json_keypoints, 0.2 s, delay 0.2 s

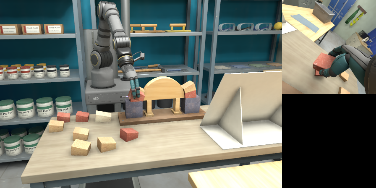R 519 123 169, 2 15 -99, 100 -3 2, 44, tips 13 10 105, 18 66 105, 3 67 105. Base. Camera 1329 -2 423, -94 17 -30, 18 98 -1
{"arm": {"points": [516.1, 104.8, 287.2, 486.7, 124.4, 168.1, 550.8, 122.3, 169.2], "thumb": [12.5, 9.9, 104.5], "index": [18.0, 66.4, 105.4], "middle": [3.1, 66.9, 105.1]}, "base": [0.0, 0.0, 0.000]}

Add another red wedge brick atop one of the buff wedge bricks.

{"arm": {"points": [434.3, 150.1, 327.9, 411.8, 149.2, 207.4, 461.2, 149.2, 208.3], "thumb": [14.6, 38.4, 98.3], "index": [17.4, 48.4, 102.0], "middle": [3.3, 56.0, 102.7]}, "base": [0.0, -0.2, 0.000]}
